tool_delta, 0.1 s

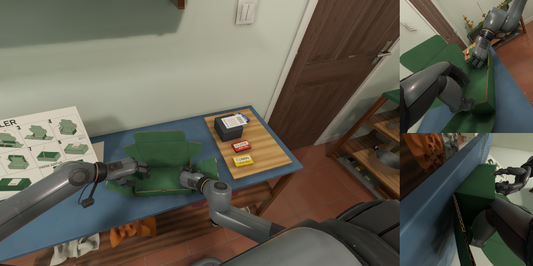R -45 638 374, -3 49 87, -100 2 -5, 0, tips 15 34 108, 24 50 109, 6 45 64, -14 43 57. L -230 579 304, 22 96 15, -81 27 -52, 41, tips 17 -18 123, 26 -76 125, 6 -76 125, -13 -40 67. Base. Camera 1448, 0 73 68, 100 0 0

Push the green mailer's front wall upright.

R503500505500499501500t504513493i499490493m500500500r500500500 L498498507500500500499t500500501i500500500m500500499r500500500 B500500500
